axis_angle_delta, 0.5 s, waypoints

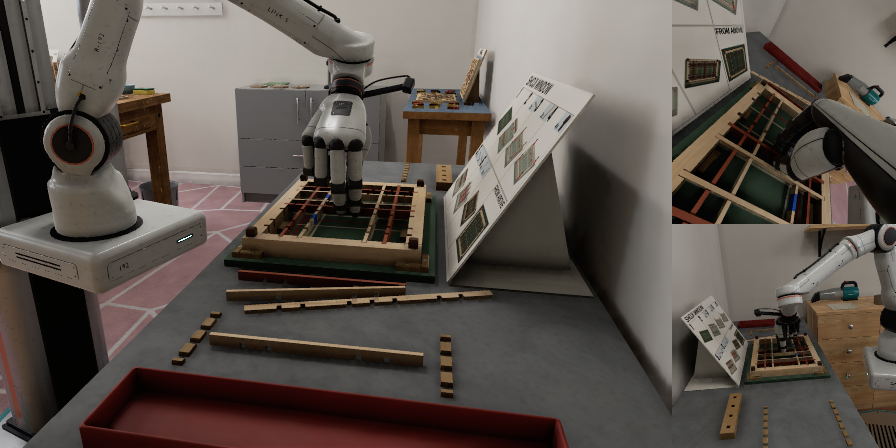R 547 151 36, 2 -5 -100, 29 -96 6, 3, tips 21 54 177, 34 78 179, 9 78 179, -14 57 94, -30 55 85. Camera 929 -645 314, -43 84 -34, 89 46 0

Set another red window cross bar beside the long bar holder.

position: -0.1 0.0 0.9; gripper: 0.0; thumb: 0.2 1.7 -0.6; index: -0.2 -0.8 -0.3; middle: -0.1 -0.8 -0.4; ring: 0.0 0.0 -0.8; little: 0.1 0.2 -0.7
